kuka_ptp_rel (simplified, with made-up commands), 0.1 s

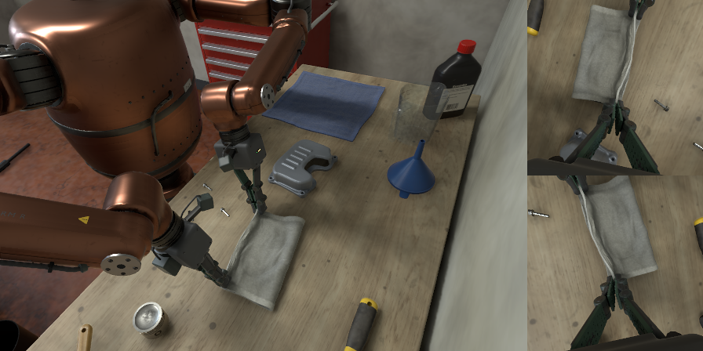R joints 103 88 -121 110 -81 41 125, 514 -338 939, 26 14 -96, 97 -2 26, 2. L joints 89 23 -78 91 -107 74 -2, 502 -140 938, 26 -17 -95, -97 -2 -26, 2. Torso joints 413. Camera 777 -535 1533, -37 59 -72, 89 44 -10

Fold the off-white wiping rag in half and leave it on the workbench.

R: PTP_REL {A1 -0.08, A2 -0.03, A3 -0.01, A4 -0.10, A5 0.08, A6 -0.07, A7 -0.02}
R: GRIP(39.6)
L: PTP_REL {A1 0.00, A2 -0.11, A3 -0.01, A4 -0.01, A5 -0.04, A6 0.03, A7 0.19}
L: GRIP(40.5)
